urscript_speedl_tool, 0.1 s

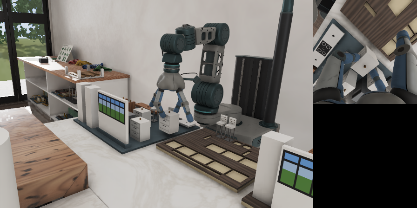R 59 301 928, 0 100 0, -78 0 -63, 43, tips 0 -31 157, 111 0 149, 0 31 157, -111 0 149. Base. Camera 404, 1 28 96, 100 -3 0

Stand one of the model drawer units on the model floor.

speedl(in_tool([0.215, 0.036, -0.016, 0.00, 0.00, 0.00]), a=5)
rq_move(210)
set_thumb([0.000, 0.000, 0.000])
set_index([0.000, 0.000, 0.000])
set_middle([0.000, 0.000, 0.000])
set_ring([0.000, 0.000, 0.000])
set_base([0.000, 0.000, 0.00])
